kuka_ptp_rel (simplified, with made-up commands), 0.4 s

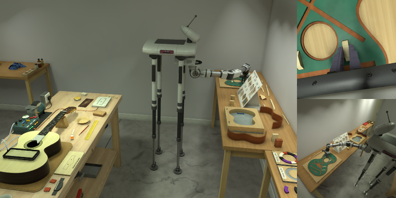R joints -9 82 -83 53 -88 70 -33, 787 482 40, -1 41 -91, 100 3 0, 13. Torso joints 686. Base. Camera 349 -2731 1256, -19 88 -43, 98 21 -1

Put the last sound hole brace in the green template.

PTP_REL {A1 0.04, A2 0.02, A3 0.00, A4 0.11, A5 -0.02, A6 -0.01, A7 0.06}
GRIP(25.9)
